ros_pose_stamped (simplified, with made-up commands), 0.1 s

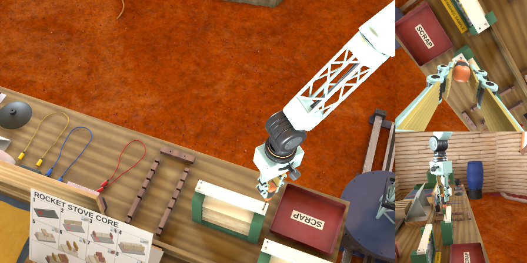R 582 555 389, 0 0 -100, 66 75 1, 29. Base. Camera 539 1312 1822, 20 -51 -84, -93 -36 0
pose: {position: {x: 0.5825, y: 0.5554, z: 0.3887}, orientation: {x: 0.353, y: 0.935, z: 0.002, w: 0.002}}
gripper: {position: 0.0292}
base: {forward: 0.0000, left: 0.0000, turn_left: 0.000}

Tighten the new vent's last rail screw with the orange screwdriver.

pose: {position: {x: 0.5825, y: 0.5554, z: 0.3887}, orientation: {x: 0.237, y: 0.972, z: 0.002, w: 0.002}}
gripper: {position: 0.0233}
base: {forward: 0.0000, left: 0.0001, turn_left: 0.000}
